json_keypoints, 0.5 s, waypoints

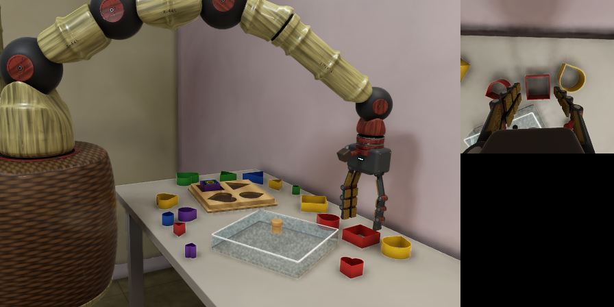R 716 -365 63, 0 1 -100, 2 -100 -1, 77. Base. Camera -90 -1054 446, 51 83 -22, 86 -52 2
{"arm": {"points": [716.2, -365.6, 182.9, 715.3, -316.4, 63.3, 717.0, -413.0, 62.5]}, "base": [0.0, 0.0, 0.000]}

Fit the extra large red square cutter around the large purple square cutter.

{"arm": {"points": [716.1, -366.2, 155.1, 714.6, -317.8, 35.2, 717.1, -414.3, 35.0]}, "base": [-0.1, -0.1, 0.000]}
